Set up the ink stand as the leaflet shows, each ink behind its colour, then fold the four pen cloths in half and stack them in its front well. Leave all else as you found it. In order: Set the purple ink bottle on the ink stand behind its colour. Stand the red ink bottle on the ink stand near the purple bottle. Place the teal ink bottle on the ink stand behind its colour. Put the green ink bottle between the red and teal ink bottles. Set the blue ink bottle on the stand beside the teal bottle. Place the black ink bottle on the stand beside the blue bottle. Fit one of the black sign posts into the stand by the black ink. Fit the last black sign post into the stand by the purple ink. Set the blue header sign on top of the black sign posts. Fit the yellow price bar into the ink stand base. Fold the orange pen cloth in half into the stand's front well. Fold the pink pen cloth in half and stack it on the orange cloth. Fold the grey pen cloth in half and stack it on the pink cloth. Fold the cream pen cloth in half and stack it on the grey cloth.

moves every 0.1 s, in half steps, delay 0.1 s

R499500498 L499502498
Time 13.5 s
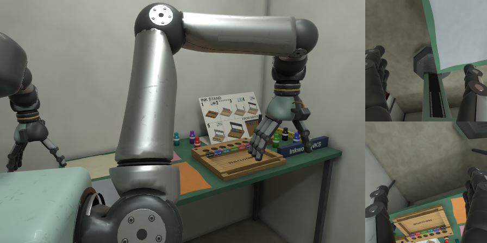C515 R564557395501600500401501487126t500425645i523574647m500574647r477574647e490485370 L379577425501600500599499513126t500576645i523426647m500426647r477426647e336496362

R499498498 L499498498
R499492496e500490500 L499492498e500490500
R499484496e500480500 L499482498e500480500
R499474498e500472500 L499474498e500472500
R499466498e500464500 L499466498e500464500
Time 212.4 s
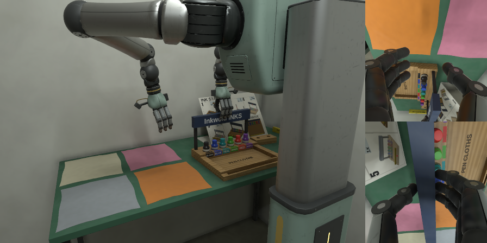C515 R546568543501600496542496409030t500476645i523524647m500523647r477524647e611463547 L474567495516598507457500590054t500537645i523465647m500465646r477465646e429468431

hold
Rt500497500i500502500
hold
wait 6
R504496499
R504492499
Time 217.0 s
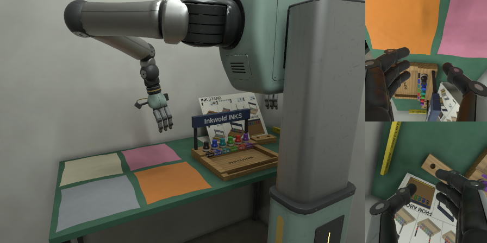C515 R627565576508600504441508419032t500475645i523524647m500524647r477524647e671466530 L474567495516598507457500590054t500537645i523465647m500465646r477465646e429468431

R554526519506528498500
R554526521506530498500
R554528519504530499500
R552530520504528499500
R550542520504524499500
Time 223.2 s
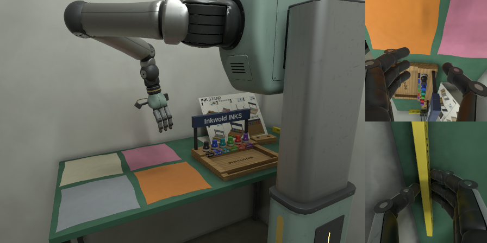C515 R661611591513599506410514459015t500482645i523515647m500515647r477515647e667491532 L474567495516598507457500590054t500537645i523465647m500465646r477465646e429468431

Rt500501500i500498499m500497499r500498499
R502502499t500505498i500497498m500497498r500497498
Rt500511495i500495497m500496497r500495497
Rt500515493i500493497m500494497r500493497
Rt500514494
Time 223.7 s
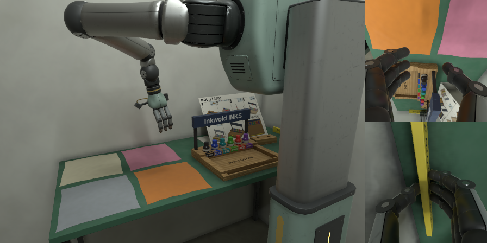C515 R661611591512599506410514459011t500483645i523512647m500512647r477512647e667491532 L474567495516598507457500590054t500537645i523465647m500465646r477465646e429468431

Rm500493498r500493497
R499498496t500512495
R498488494 L502504495
R497476492 L504506492
R496466482500498500500 L507508489
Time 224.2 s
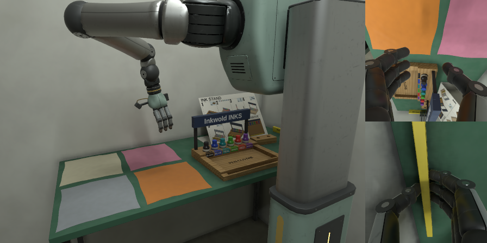C515 R661610590513599506410514459009t500485644i523512647m500512647r477512647e667490532 L474567495516598507457500590054t500537645i523465647m500465646r477465646e429468431

R493460469498496501500 L510510486499500503500
R490464448498490501500 L513512483
R488476430498484501500 L515514482
R485484423499480503500 L515514482499500503500
R486488424499480503500 L513514483
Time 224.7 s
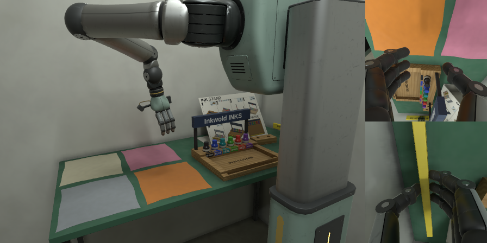C515 R659602580512599506413513452009t500485644i523512647m500512647r477512647e678484524 L477570492515599507457500591054t500537645i523465647m500465646r477465646e428470431

R486490424497480503500 L513514483501500502500
R483488423497480503500 L515514482501500502500
R478490432499478503500 L515514482499500503500
R473494442499474503500 L515514482
R469498449498472501500 L513514483499500503500e504500511
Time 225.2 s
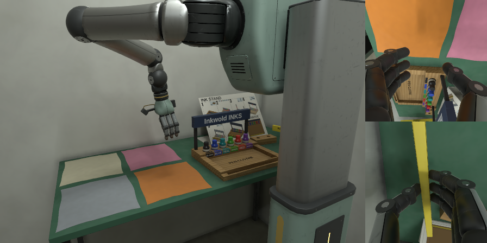C515 R654598560508599507424511436009t500485644i523512647m500512647r477512647e689482513 L481573488512599506457500590054t500537645i523465647m500465646r477465646e429471433

R464500453496472501500 L513514483e503500509
R463502456496472501500 L514514485499500503500e501502508
R464500458499470503500 L515516482
R464500458499470503500 L515514482499500503500
R464500458498470501500 L514514480
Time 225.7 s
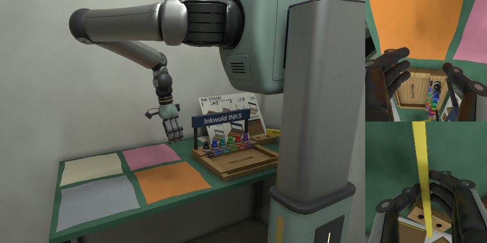C515 R644598547505600507445508417009t500485644i523512647m500512647r477512647e690482510 L485577483510599505457500590054t500537645i523465647m500465646r477465646e429473435

R461500457496470501500 L513514483501500502500
R461500457497472503500 L513514483501500502500
R462500458499472503500 L515514482499500503500
R464500458498470501500 L515516482
R462502458498470501500 L513516483499500503500
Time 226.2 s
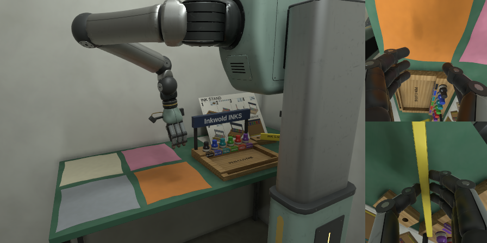C515 R633598536502600506470506405009t500485644i523512647m500512647r477512647e689483512 L489580479508600504457500590054t500537645i523465647m500465646r477465646e430475437

R458502460498470501500 L513514483
R448502457498472501500 L515514482499500503500
R441500455498472501500e461510544 L515514482
R440502456498474501500e451508552 L514514485499500503500
R436502457498474501500 L514514485
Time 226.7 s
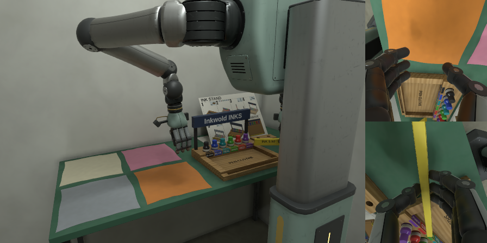C515 R620598525501600504498504400009t500485644i523512647m500512647r477512647e682486520 L493584475506600503457500590054t500537645i523465647m500465646r477465646e431478441

R436502457498474501500 L515514482501500502500
R438502457498472501500 L515514482501500502500
R436502457498472501500 L515514482499500503500e507504521
R436502457497474499500 L515514482
R439502454497478499500 L514514485499500503500
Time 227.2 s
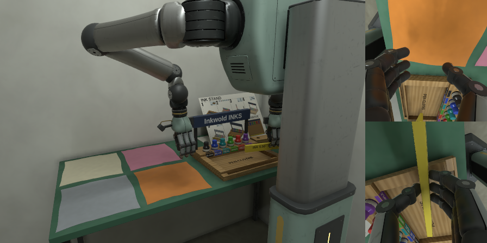C515 R602598513499600503524503403009t500485644i523512647m500512647r477512647e663491534 L497588470504600502457500590054t500537645i523465647m500465646r477465646e433481445

R441502449498482501500 L513516483
R446502445498486501500 L515514482499500503500
R451504441500492500500e397526522 L517514481
R453504440500496500500e393524515 L515514482499500503500
R453504440500496500500e390518512 L513514483
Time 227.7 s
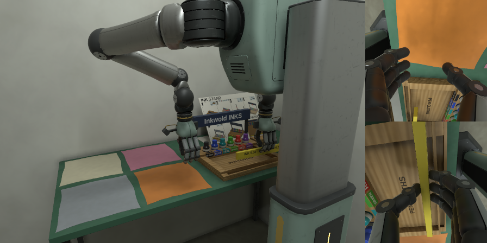C515 R586599499500600501539501408009t500485644i523512647m500512647r477512647e637499543 L500591466502600501457500590054t500537645i523465647m500465646r477465646e436485450

R460504447500496500500e397516503 L512512485
R468502458500496500500 L510510488501500502500
R478502469 L509508490
R486502479500498500500 L508506493
R493502488
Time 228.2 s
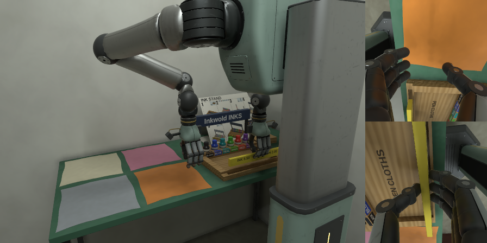C515 R576599486499600501542501409009t500485644i523512647m500512647r477512647e613504544 L503594463500600501457500590054t500537645i523465647m500465646r477465646e438488454

hold
hold
hold
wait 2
R502502499 L502502499
R503502501
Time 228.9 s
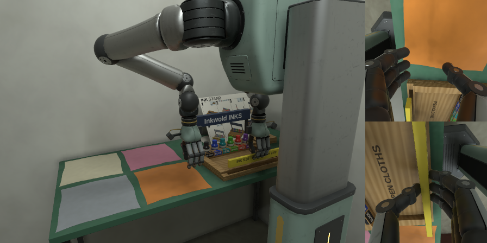C515 R575600485500600501542501409009t500485644i523512647m500512647r477512647e610504543 L504594462500600500457500590054t500537645i523465647m500465646r477465646e438488454

L502502499
hold
hold
R499506498
R499512496503500501500
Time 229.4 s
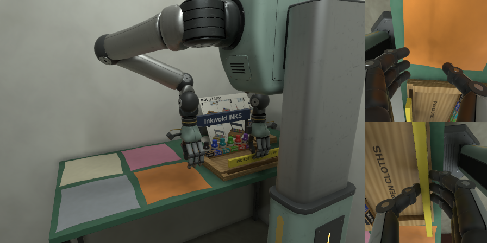C515 R575600485500600501542501409009t500485644i523512647m500512647r477512647e611504543 L504595462500600500457500590054t500537645i523465647m500465646r477465646e439488454

R501516496
R501518496503500501500
R499516496
R499510496503500501500
R499506498
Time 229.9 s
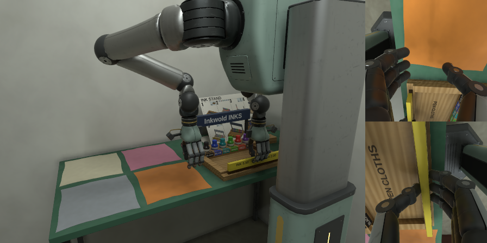C515 R574604485499600503542503409009t500485644i523512647m500512647r477512647e610507542 L504595462500600500457500590054t500537645i523465647m500465646r477465646e439488454

Rt500511496m500492497
hold
hold
R502502499
R502506499
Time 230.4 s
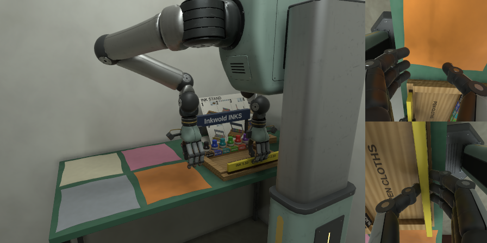C515 R574604485498600504542504409009t500485644i523512647m500512647r477512647e610508542 L504595462500600500457500590054t500537645i523465647m500465646r477465646e439488454

R502508499
R501510497
R501510497
R502510499
R502508499
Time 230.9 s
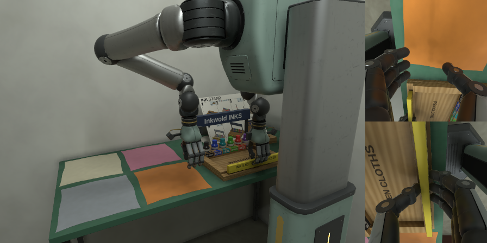C515 R574606485499600504542504409009t500485644i523512647m500512647r477512647e610509541 L504595462500600500457500590054t500537645i523465647m500465646r477465646e439488454

R501508497
R499510498
R500510500
R502510499
R501508497
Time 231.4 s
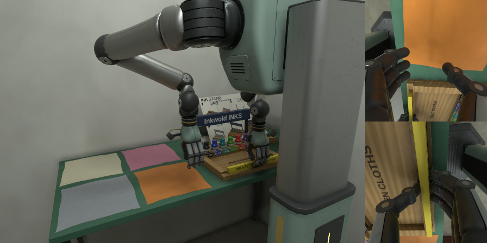C515 R574608485498600504542504409009t500485644i523512647m500512647r477512647e611510541 L504595462500600500457500590054t500537645i523465647m500465646r477465646e439488454

R501500497
hold
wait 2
R502502499
hold
Rt500509497i500494498m500494497r500495498
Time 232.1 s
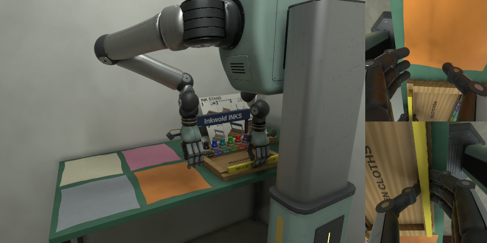C515 R574608485498600504542504409009t500485644i523512647m500512647r477512647e612511541 L504595462500600500457500590054t500537645i523465647m500465646r477465646e439488454

Rt500503499i500498499m500498499r500498499
Rt500499500i500501500m500501500r500501500
hold
Rt500499500i500501500m500501500r500501500
Rt500499500i500501500m500501500
Rt500497500i500503500m500503500r500503500
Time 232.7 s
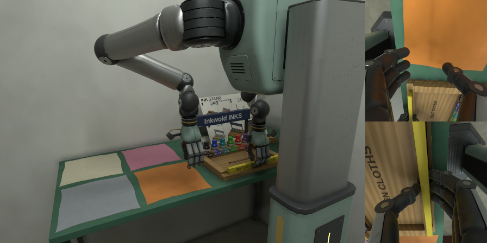C515 R575608485498600504542504409013t500483645i523513647m500513647r477513647e612511541 L504595462500600500457500590054t500537645i523465647m500465646r477465646e439488454

Rt500492500i500508500m500508500r500508500
Rt500487500i500511500m500511500r500511500
Rt500487500i500512500m500513500r500513500
Rt500487500i500512500m500513500r500513500
Ri500510500m500510500r500510500
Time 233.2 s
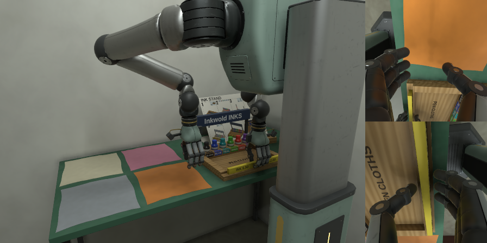C515 R575608485498600504542504409032t500473645i523523647m500523647r477523647e612511541 L504595462500600500457500590054t500537645i523465647m500465646r477465646e439488454

Rt500495500
Rt500498500
hold
hold
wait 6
R499488498498500501500 L495504498
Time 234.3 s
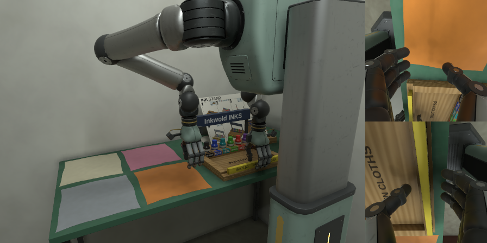C515 R575608485498600504542504409050t500465645i523533647m500533647r477533647e612511541 L504595462500600500457500590054t500537645i523465647m500465646r477465646e439488454

R497474499 L487506498t500495499i500503500m500502500r500502500
R487464500 L477508500t500499500i500501500m500501500r500501500e481506464
R470460500e448456510 L468508499500502500500t500496500i500502500m500502500r500502500e475514447
R444472499499500498500e423452504 L461510499t500491498i500505499m500505499r500505499
R423492498e423472494 L457514498t500499500i500501500m500501500r500501500
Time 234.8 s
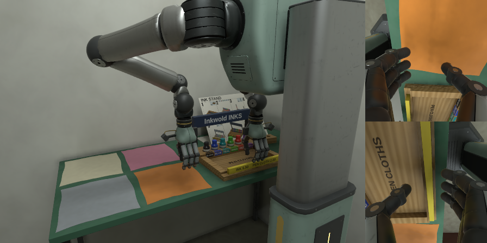C515 R570600485498600503542503409050t500465645i523533647m500533647r477533647e606504543 L498596462500600500458500591050t500534645i523466647m500466646r477466646e435490446

R415500499497500499500e433488486 L455514499t500501500
R415500499 L455512499500502500500t500504501
R415500501497500499500 L458512500
R415502499e436480481 L457512498501502502500
R414502497498502501500e430470476 L457512498
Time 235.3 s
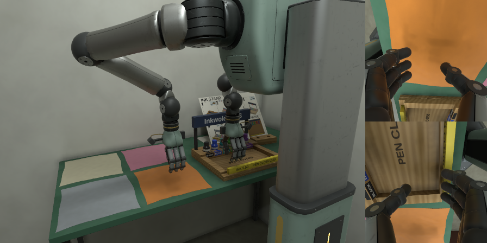C515 R546599485500600500542500409050t500465645i523533647m500533647r477533647e588500539 L485599463501600500459500591049t500534645i523467647m500467646r477468646e430488433

R416502496e437480474 L456514501
R416506492e444496467 L458514500500502500500e490504459
R417510487 L458512500e492508454
R416512485500502500500 L457512498e494504460
R416512485 L460514500500502500500
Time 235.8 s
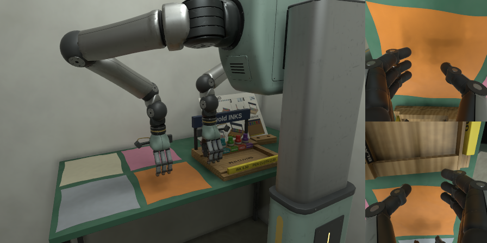C515 R522600483500600500541499409050t500465645i523533647m500533647r477533647e570497530 L472603463500600500460500592049t500534645i523467647m500467646r477468646e427489422

R419514487501502502500 L462522501
R425520487e457522452 L467530503
R443532491 L477530502
R466542495 L487526500
R484538497 L494520500
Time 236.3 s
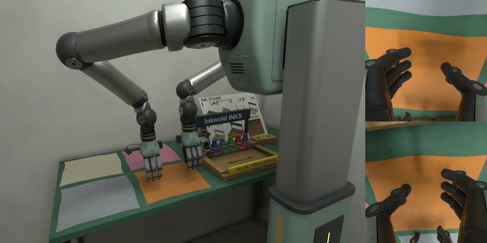C515 R502606480500600500539499408050t500465645i523533647m500533647r477533647e557502517 L463609463501600500461500592049t500534645i523467647m500467646r477468646e427490418

R493526498 L496516501
R497514499
hold
hold
hold
hold
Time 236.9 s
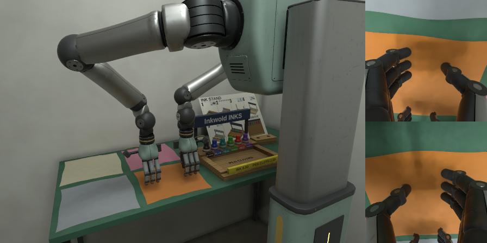C515 R500611479500600500540500408050t500465645i523533647m500533647r477533647e555505513 L462612463500600500461500592049t500534645i523467647m500467646r477468646e427491418

hold
hold
L504500499
R504502499
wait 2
L502502499
R503508501 L502510499
R503516503 L504516499
R503518503 L503518497
